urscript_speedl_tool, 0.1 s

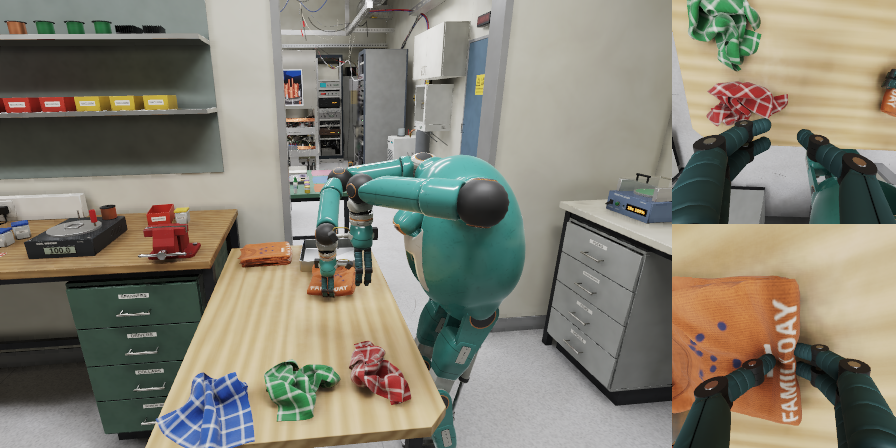R -33 648 1197, 2 97 22, -10 22 -97, 18, tips 0 -18 144, 12 17 146, -12 17 146. L 57 448 899, 0 100 0, -9 0 100, 28, tips 0 23 146, 12 -22 147, -12 -22 147. Base. Camera 668, -1 32 95, 100 2 0

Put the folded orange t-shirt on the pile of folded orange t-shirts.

speedl(in_tool([0.004, -0.011, 0.002, 0.11, 0.03, -0.01]), a=5) # right
rq_move(220) # right
set_thumb([0.000, 0.030, -0.008]) # right
set_index([0.000, -0.021, -0.007]) # right
set_middle([0.000, -0.022, -0.009]) # right
speedl(in_tool([0.000, 0.000, 0.000, 0.00, 0.00, 0.00]), a=5) # left
rq_move(198) # left
set_thumb([0.000, 0.000, 0.000]) # left
set_index([0.000, 0.000, 0.000]) # left
set_middle([0.000, 0.000, 0.000]) # left
set_base([0.000, 0.000, 0.00])
